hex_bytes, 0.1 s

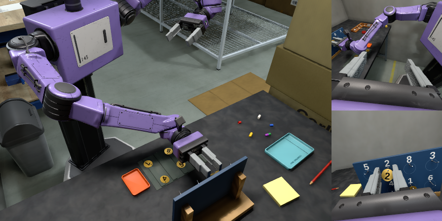R 131 572 432, 55 -4 -84, -84 0 -55, 30. L 53 415 904, -63 37 -68, -68 14 71, 94. Camera 1554, 1 65 76, 100 -1 0

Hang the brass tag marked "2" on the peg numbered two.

800800800800800800B28800800800800800800000
